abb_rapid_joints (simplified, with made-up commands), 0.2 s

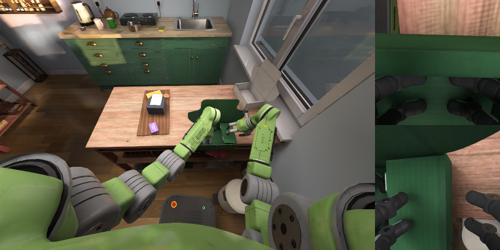R joints 15 -20 76 52 156 121 -148, 527 -237 872, 23 25 -94, 12 -97 -23, 66, tips 19 -41 142, 18 41 143, -18 41 142, -18 -42 143. L joints -32 20 24 56 137 123 -4, 509 -75 780, 1 -1 -100, 99 12 1, 23, tips 18 20 130, 18 -19 130, -18 -20 131, -18 19 131. Torso joints 683. Base. Camera 101 6 1519, 57 5 -82, 9 -100 0
T_ROB_R: MoveAbsJ [14.8,-20.4,76.2,52.3,156.1,121.3,-147.6], v10, fine, tool0;
T_ROB_R: g_MoveTo 66.1;
T_ROB_R: Set_thumb [18.8,-40.9,142.4];
T_ROB_R: Set_index [18.4,41.1,142.7];
T_ROB_R: Set_middle [-18.4,41.3,142.4];
T_ROB_R: Set_ring [-18.4,-41.9,142.9];
T_ROB_L: MoveAbsJ [-32.3,19.9,23.7,56.3,137.2,123.4,-3.8], v10, fine, tool0;
T_ROB_L: g_MoveTo 22.8;
T_ROB_L: Set_thumb [18.1,19.5,130.4];
T_ROB_L: Set_index [18.4,-19.3,130.4];
T_ROB_L: Set_middle [-18.4,-19.6,130.6];
T_ROB_L: Set_ring [-18.4,19.0,130.8];
Set_torso [682.9];
Set_base [0.0,0.0,0.0];

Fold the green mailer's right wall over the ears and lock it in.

T_ROB_R: MoveAbsJ [14.8,-20.2,76.2,52.2,156.1,121.2,-147.5], v10, fine, tool0;
T_ROB_R: g_MoveTo 65.8;
T_ROB_R: Set_thumb [18.8,-40.8,142.5];
T_ROB_R: Set_index [18.4,41.1,142.8];
T_ROB_R: Set_middle [-18.4,41.2,142.5];
T_ROB_R: Set_ring [-18.4,-40.7,143.6];
T_ROB_L: MoveAbsJ [-32.3,20.0,22.5,55.8,138.1,121.7,-2.9], v40, fine, tool0;
T_ROB_L: g_MoveTo 28.0;
T_ROB_L: Set_thumb [18.1,20.2,130.6];
T_ROB_L: Set_index [18.4,-24.1,134.4];
T_ROB_L: Set_middle [-18.4,-19.8,132.7];
T_ROB_L: Set_ring [-18.4,18.0,130.8];
Set_torso [682.0];
